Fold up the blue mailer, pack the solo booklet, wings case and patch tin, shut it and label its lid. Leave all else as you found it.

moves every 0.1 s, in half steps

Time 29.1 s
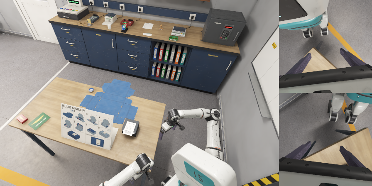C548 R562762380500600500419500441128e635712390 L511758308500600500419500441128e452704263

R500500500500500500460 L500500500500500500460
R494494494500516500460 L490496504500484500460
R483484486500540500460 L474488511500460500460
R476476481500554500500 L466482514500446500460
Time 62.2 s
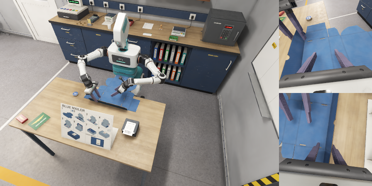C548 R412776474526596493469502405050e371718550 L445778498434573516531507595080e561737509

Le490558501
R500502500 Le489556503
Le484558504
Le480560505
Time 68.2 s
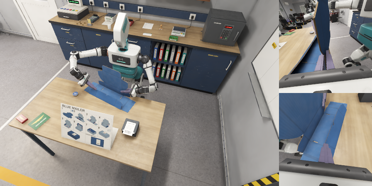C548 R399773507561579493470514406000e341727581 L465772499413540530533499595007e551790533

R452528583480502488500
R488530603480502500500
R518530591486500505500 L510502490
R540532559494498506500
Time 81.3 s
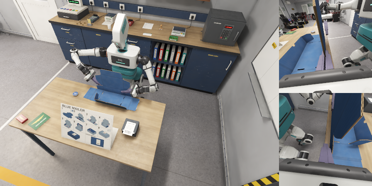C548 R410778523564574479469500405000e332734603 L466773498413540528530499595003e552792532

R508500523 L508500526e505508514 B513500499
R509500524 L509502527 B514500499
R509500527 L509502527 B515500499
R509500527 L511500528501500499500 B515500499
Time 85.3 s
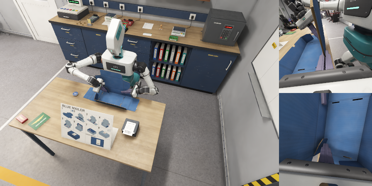C548 R426778505527589536471544415000e348724526 L466772498413540529531499595003e552798525

R518462496494500497500
R491428459486502491540
R465424450480504488500
R444438462479504490540
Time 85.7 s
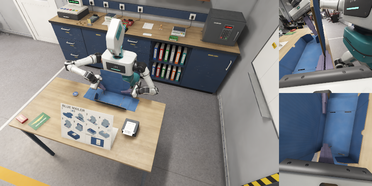C548 R424766499532591528472537411000e347719528 L466772498413539529531499595003e552798525

R423464480478504488540e441494571
R404486496476504487540e428514592
R394502502476504487540e429526605
R391512502478504488540e439534609
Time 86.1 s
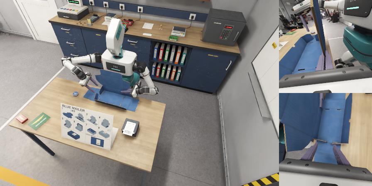C548 R402762497543590508472522407077e333721547 L466772498413540529531499595003e552798525

R392516504478504488540 L503500500499500504500
R391516502476504490540 L504498501497500508500
R394516502476504490522 L506498503496498510500
R398520501478504488500 L506496503496498510500
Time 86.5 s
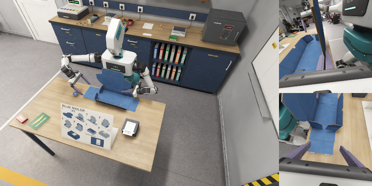C548 R378765497551586490470507405128e324729570 L467772498410535527530504595003e551800529

R414534503482504490500 L507496502497500511500
R435552502486504494500 L506498500498500510500
R460572502492502497500 L503498500498500507500
R486582500
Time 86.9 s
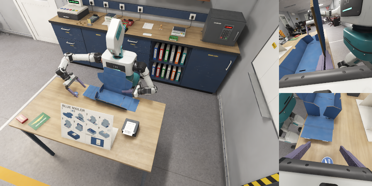C548 R366778498555582482468500405128e323733584 L468772498409531526530508595003e550801533

R521556490
R546518484501502501500
R540488487507506499500 L497502503500500497500
R521472490514510495500e499488473 L494504503499500490500
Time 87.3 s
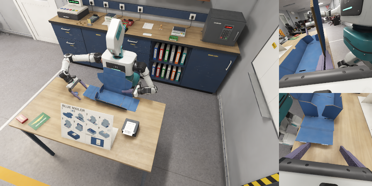C548 R373782495555582483467502406128e323735581 L468772499409533526530508595003e551801532

R521462490520510492500 L491504503497500489500
R530460488520508492500 L491504503497500491500
R541466485519504490500 L494502503499502496500
R548472481517502489500 L496500501500502497500
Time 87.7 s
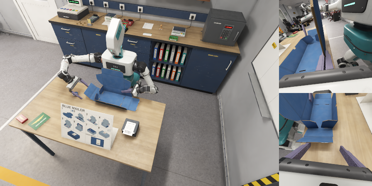C548 R378774493559580492463517409128e324733571 L467773499411539525530508595003e552799529

R556480477513502487500
R557486478510498487500
R560488478510488493500 L500500500504502499500
R560490478511476503500 L497500497510502496500
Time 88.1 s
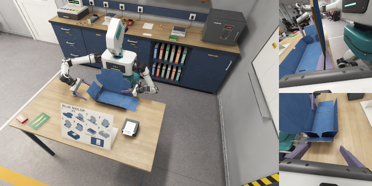C548 R392770488565576504471530409128e327733558 L466772499412540526530505595003e552799528

R561488477514464517500e551470386 L499500496513502496500
R561486480514458529500 L499502496511500495500
R564484491511460534500
R561486505504468533500
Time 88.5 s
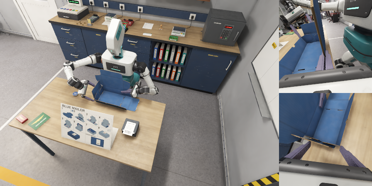C548 R405768485543586528492535407128e341725534 L466772498413540528530499595003e553798525

R537492506501482521500
R514498503 L500500500501500499500
hold
hold
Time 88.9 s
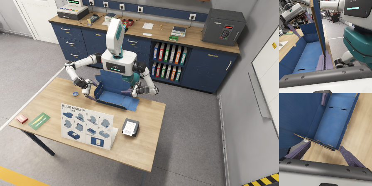C548 R408767486536588530495534406128e346722528 L466772498413540528530499595003e553798525

R524498516501502510500
R543496528501506521500
R545500521502510523500
R535510505503514517500
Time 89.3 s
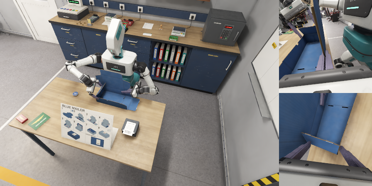C548 R415766489525592529484534407128e350718526 L467773498414541529531498595003e553798525

R530516499498516516500
R530518499494516517500
R531522498487514515500
R530524496480510517500
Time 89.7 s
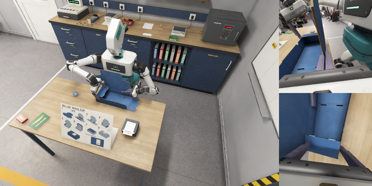C548 R421770488515597520470523407128e354715524 L466773498414541529531498595003e553798524

R524524499477504517500
R517522497477500517500e513474499
R504524496479504515500
R490524493480514514500
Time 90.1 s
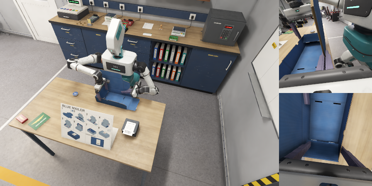C548 R423774488502600504465504406128e356709523 L466773498414541529531498595003e553797524

R472520483489536508500
R457512475497560503500
R447510479499578501500
R446510491497588500500
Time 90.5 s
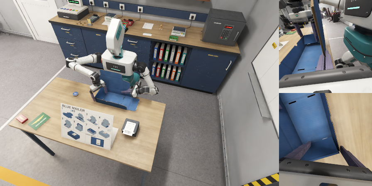C548 R413777484500600500426500433128e353709526 L466772498413540528530499595003e553798525

R452508505497592500500
R459508518500590500500e471488533
R471508531501586501500
R485506539501584501470
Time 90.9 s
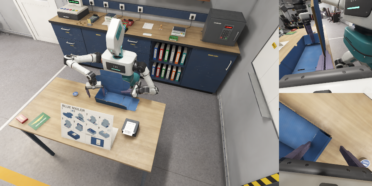C548 R406779488500600500400501494128e347707533 L466772498413540528530499595003e553798525

R504508538499576501500
R521510530499564501460
R528510515501536501460
R528508498501512501460
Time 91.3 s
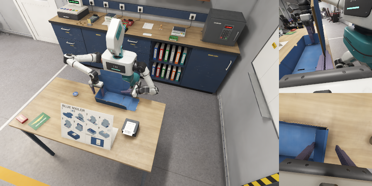C548 R410780493500600499405500532079e347705534 L466772498413540529531499595003e553798525

R527508491501502501460
R526510492500498500465
R514510495
R504512499501500499496
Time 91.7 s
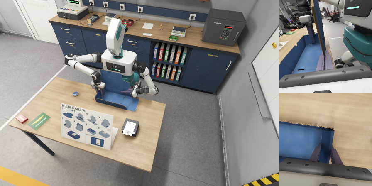C548 R414782492500600500405500532032e350705530 L466773498413540528531499595003e553798525

R497514500
R496514501500500500490
R490506504500498503490
R486502505501500501490e497492508
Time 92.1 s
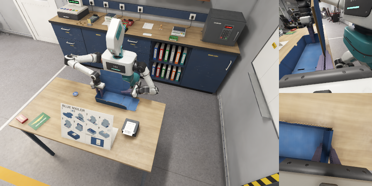C548 R413783492501600499405502531025e349706531 L466773498413540528530499595003e553798525

R486502505503500503490e498492507
R491502503501500504490e501500499
R494502503501500504490e504498496
R496502501501500504491
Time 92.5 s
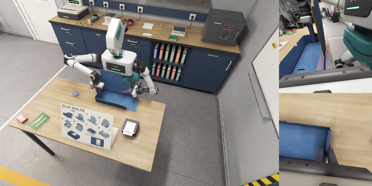C548 R411783493501600499405502531011e348705533 L466772498413540529531499595003e553798525

R499510501501500504493
R501520499
R501530499501500501496
R501534499
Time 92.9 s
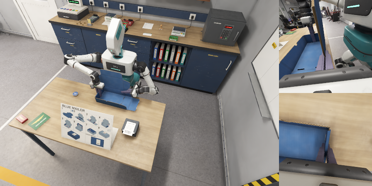C548 R411784493501600498405502531009e347706533 L466773498413541528530500595003e553798525

hold
hold
R500526500
hold
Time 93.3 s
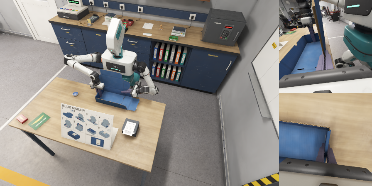C548 R411785493502600498405502531009e347706533 L466773498413541528530500595003e553798525

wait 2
R497524500
R496522501 L499498499
R494524503
R494528503
R496534501
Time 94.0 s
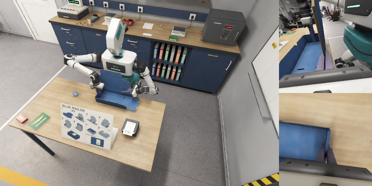C548 R411785493502600498405502531010e347706533 L466773498413541528530500595003e553797525

R494536503
R494534503
hold
hold
hold
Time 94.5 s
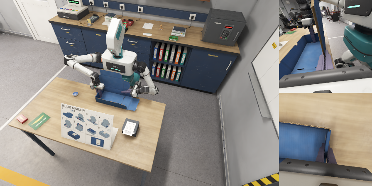C548 R411786493502600498405502531009e347707533 L466773498413541528530499595003e553797525

R496520504 L500502500503500503500
R497514503 L501506499504500504500
R499508501 L501508499504500507500
R499502501504502501511 L501506499
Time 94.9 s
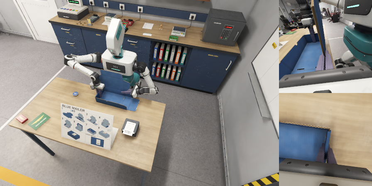C548 R411786493500600498405501531009e348707532 L466774498412539528530499595003e552799527

L501504499504500504500
hold
R500502500 L500500500501500501500
hold
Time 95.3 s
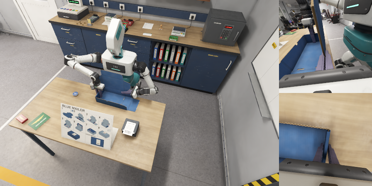C548 R411786493500600499405500532020e348706532 L467775498412538529531499595003e552799528

hold
R500500500
R500492500
R500484500
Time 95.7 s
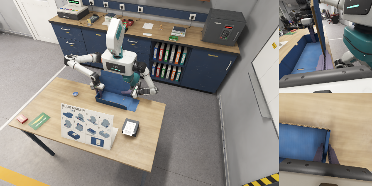C548 R411786493500600500405500532020e348706532 L466774498412538529531498595003e552799528

R501480499
R503482500
R501488501
R500496500
